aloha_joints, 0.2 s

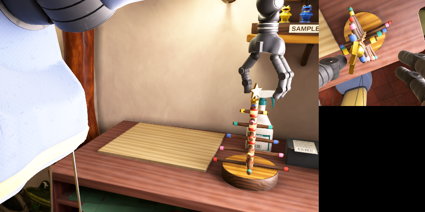R joints 134 63 -137 116 -77 14 -111, 636 -492 324, -1 -1 -100, -38 -93 1, 83, tips 0 -53 176, 15 52 178, -15 53 178. Torso joints 773. Base. Camera -331 -591 524, 87 42 -27, 43 -90 0
[2.344, 1.097, -2.395, 2.018, -1.346, 0.237, -1.946, 0.55, 0.000, -0.053, 0.176, 0.015, 0.052, 0.178, -0.015, 0.053, 0.178, 0.773, 0.000, 0.000, 0.000]

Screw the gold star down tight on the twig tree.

[2.342, 1.096, -2.391, 2.015, -1.343, 0.241, -1.937, 0.43, 0.000, -0.043, 0.168, 0.015, 0.042, 0.171, -0.015, 0.042, 0.171, 0.773, 0.000, 0.000, 0.000]
